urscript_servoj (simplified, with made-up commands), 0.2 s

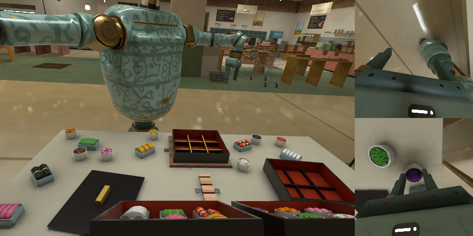R joints 23 94 -61 70 129 -60 -147, 260 -695 40, 1 0 -100, -74 -67 -1, 44. L joints 117 98 -110 135 127 -114 76, 291 399 209, -1 0 -100, 0 -100 0, 110. Torso joints 357. Base. Camera 707 -640 447, -54 73 -42, 78 62 7
right: servoj([0.3995, 1.6443, -1.0578, 1.2273, 2.2477, -1.0397, -2.5685])
right: rq_move(154)
left: servoj([2.0470, 1.7017, -1.9149, 2.3642, 2.2173, -1.9911, 1.3282])
left: rq_move(0)
set_torso([0.357])
set_base([0.000, 0.000, 0.0000])

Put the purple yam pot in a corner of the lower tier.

right: servoj([0.4018, 1.6815, -1.0549, 1.2660, 2.2575, -1.0480, -2.5533])
right: rq_move(159)
left: servoj([2.0470, 1.7036, -1.9150, 2.3638, 2.2171, -1.9912, 1.3260])
set_base([0.000, 0.000, 0.0002])
